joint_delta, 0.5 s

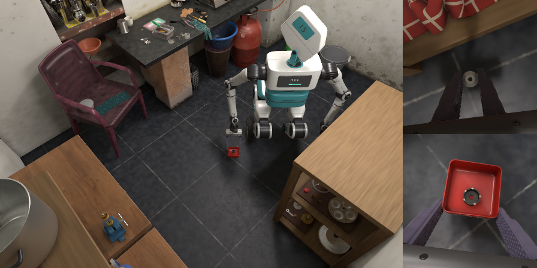R joints -37 28 -20 71 -72 -8 -75, 144 -351 103, 48 0 -88, 1 -100 0, 90. L joints -14 39 -57 61 -37 -28 -51, 151 408 65, 34 20 -92, 51 -86 0, 25. Torso joints 12. Base. Camera 1506 -458 2040, -61 -7 -79, -4 100 -5

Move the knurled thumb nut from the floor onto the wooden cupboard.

R500500500500499500500497 L465554460586384504457475 B500500500
